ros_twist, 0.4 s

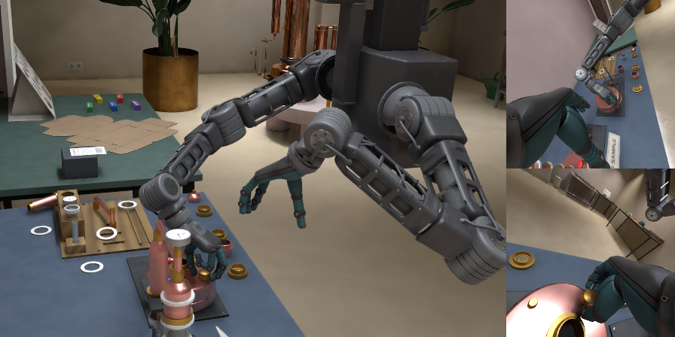R 468 76 89, -1 1 -100, -83 55 1, 34, tips 15 22 124, 24 71 125, 6 72 125, -10 40 66. L 390 300 332, 0 0 -100, -58 82 0, 96, tips 15 12 123, 21 -106 124, 4 -106 125, -13 -107 122. Base. Camera 839 1359 851, -33 -88 -35, -94 33 5

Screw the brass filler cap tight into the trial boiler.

right_twist: {linear: {x: -0.002, y: 0.002, z: 0.003}, angular: {x: 0.02, y: -0.01, z: 0.91}}
right_gripper: {position: 0.009}
right_thumb: {thumb_x: 0.001, thumb_y: 0.020, thumb_z: 0.000}
right_index: {index_x: 0.000, index_y: -0.018, index_z: 0.000}
right_middle: {middle_x: 0.000, middle_y: -0.024, middle_z: 0.000}
right_ring: {ring_x: 0.000, ring_y: 0.000, ring_z: 0.000}
left_twist: {linear: {x: 0.000, y: 0.000, z: 0.000}, angular: {x: 0.00, y: 0.00, z: 0.00}}
left_gripper: {position: 0.096}
left_thumb: {thumb_x: 0.000, thumb_y: 0.000, thumb_z: 0.000}
left_index: {index_x: 0.000, index_y: 0.000, index_z: 0.000}
left_middle: {middle_x: 0.000, middle_y: 0.000, middle_z: 0.000}
left_ring: {ring_x: 0.000, ring_y: 0.000, ring_z: 0.000}
cmd_vel: {linear: {x: 0.000, y: 0.000}, angular: {z: 0.000}}
